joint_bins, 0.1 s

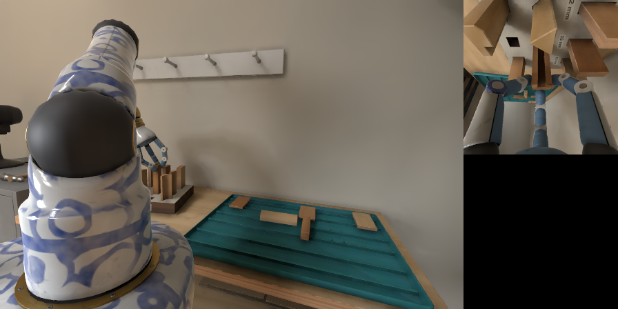R joints -38 50 7 67 -33 80 69, 532 266 144, 14 -49 -86, 94 -20 27, 25, tips 0 -22 146, 21 13 147, -13 7 143. Torso joints 588. Base. Camera -142 -261 314, 93 34 -15, 35 -94 3

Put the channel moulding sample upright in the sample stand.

128 129 128 128 128 127 129 18 128 128 128 128 128 128 128 128 128 128 128 128 128
